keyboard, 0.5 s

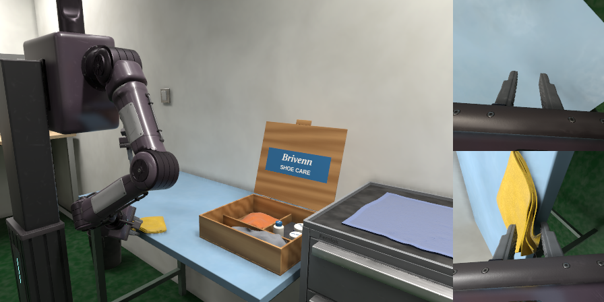R -321 506 1066, 26 57 78, -19 82 -54, 33. L -403 350 1389, 10 99 -9, -98 11 15, 31. Base. Camera 523, 0 21 98, 100 0 0

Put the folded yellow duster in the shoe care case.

R> a2 r4 s4 x4
